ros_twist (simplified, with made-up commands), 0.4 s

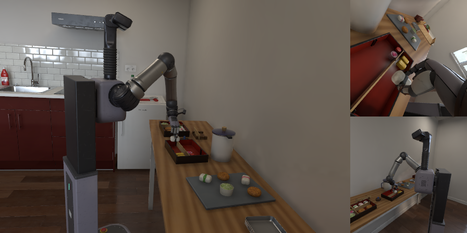R 391 -136 100, 0 0 -100, -39 -92 0, 17, tips 13 19 104, 13 60 105, 5 37 58, -8 35 51. Base. Camera -416 -1209 557, 58 78 -25, 81 -58 7

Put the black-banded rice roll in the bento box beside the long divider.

twist: {linear: {x: 0.000, y: 0.002, z: 0.000}, angular: {x: 0.00, y: 0.00, z: 0.00}}
gripper: {position: 0.002}
thumb: {thumb_x: 0.000, thumb_y: 0.000, thumb_z: 0.000}
index: {index_x: 0.000, index_y: 0.000, index_z: 0.000}
middle: {middle_x: 0.000, middle_y: 0.000, middle_z: 0.000}
ring: {ring_x: 0.000, ring_y: 0.000, ring_z: 0.000}
cmd_vel: {linear: {x: 0.042, y: 0.059}, angular: {z: 0.120}}
